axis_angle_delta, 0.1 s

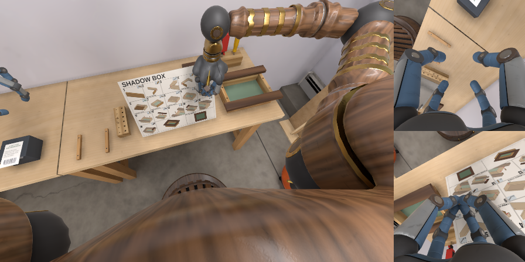R 509 -178 213, 0 0 -100, 93 37 0, 2, tips 0 -11 179, 11 0 179, 0 11 179, -11 0 179. L 596 560 303, 0 0 -100, 16 99 0, 85, tips 0 53 179, 53 0 179, 1 -52 178, -52 0 178. Base. Camera 95 -14 744, 41 -11 -91, -26 -97 0

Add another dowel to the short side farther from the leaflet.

right position: 0.7 -5.2 0.0; rotation: -0.17 0.06 -0.98 3.1; gripper: 0.0; thumb: 0.0 0.6 -0.3; index: -0.9 0.0 -0.5; middle: 0.0 -0.8 -0.4; ring: 1.0 0.0 -0.5
left position: 0.0 0.0 0.0; rotation: 1.00 0.07 -0.01 0.1; thumb: 0.0 0.0 0.0; index: 0.0 0.0 0.0; middle: 0.1 0.0 0.0; ring: 0.0 0.0 0.0
base: 0.0 0.0 0.0
